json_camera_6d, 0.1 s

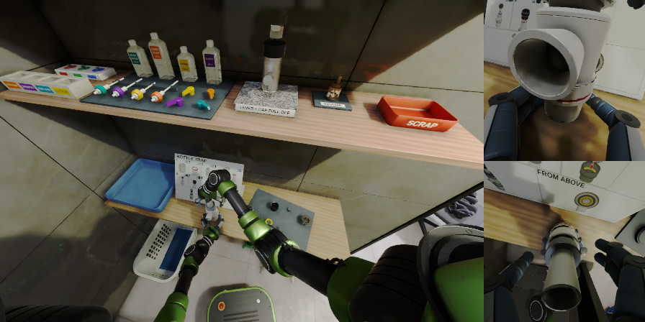R -166 233 862, 0 68 73, 99 -9 8, 93, tips 0 -57 145, 12 54 146, -12 54 146. L -168 316 945, -7 -57 82, 100 -5 5, 50, tips 0 33 145, 12 -33 146, -12 -34 146. Base. Camera 934, 0 -68 -73
{"right": {"position": [-0.166, 0.233, 0.862], "rotation": [-0.125, -0.726, 0.677, 0.992, -0.094, 0.082], "gripper": 0.093, "thumb": [0.000, -0.057, 0.145], "index": [0.012, 0.054, 0.146], "middle": [-0.012, 0.054, 0.146]}, "left": {"position": [-0.168, 0.316, 0.945], "rotation": [-0.015, -0.824, -0.567, 0.998, -0.049, 0.046], "gripper": 0.050, "thumb": [0.000, 0.033, 0.145], "index": [0.012, -0.033, 0.146], "middle": [-0.012, -0.034, 0.146]}, "base": [0.000, 0.000, 0.000]}

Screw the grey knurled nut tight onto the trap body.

{"right": {"position": [-0.168, 0.232, 0.862], "rotation": [-0.132, -0.730, 0.671, 0.991, -0.095, 0.092], "gripper": 0.092, "thumb": [0.000, -0.055, 0.145], "index": [0.012, 0.054, 0.146], "middle": [-0.012, 0.054, 0.146]}, "left": {"position": [-0.169, 0.322, 0.948], "rotation": [-0.016, -0.829, -0.559, 0.997, -0.052, 0.048], "gripper": 0.035, "thumb": [0.000, 0.003, 0.135], "index": [0.012, -0.009, 0.140], "middle": [-0.012, -0.009, 0.140]}, "base": [0.000, 0.000, 0.000]}
